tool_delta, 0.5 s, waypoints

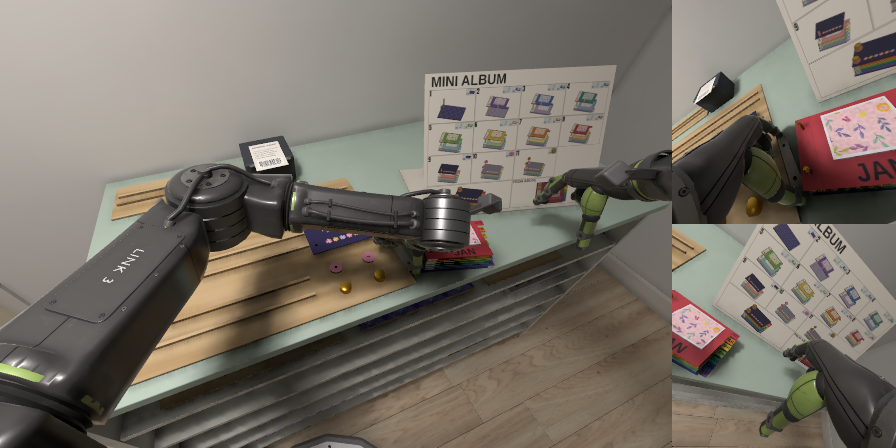R 411 380 380, 0 100 0, -9 0 100, 96, tips 15 -12 123, 23 104 125, 6 106 126, -10 40 66, -22 39 59. L 132 465 377, 10 99 4, 37 0 -93, 61, tips 15 6 124, 15 -97 125, 6 -44 75, -10 -40 66, -21 -39 59. Base. Head 6 46. Camera 1277, 0 72 70, 100 0 0

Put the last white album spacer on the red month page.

R500500500t500500501i500502500m500500500r500500500l500500500 L500499502500500500483t500490502i500508502m500500495r500499495l500500497 B500500500
